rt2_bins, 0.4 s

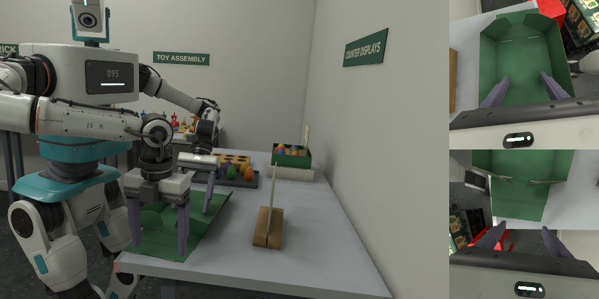R 488 -245 825, 0 7 -100, 99 14 1, 99. L 423 10 798, 9 -51 -85, -98 -18 0, 86. Base. Camera 847 -767 1200, -37 90 -24, 92 39 5

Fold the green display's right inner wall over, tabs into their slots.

0 128 129 104 117 124 125 107 128 127 128 128 128 128 84 128 128 128
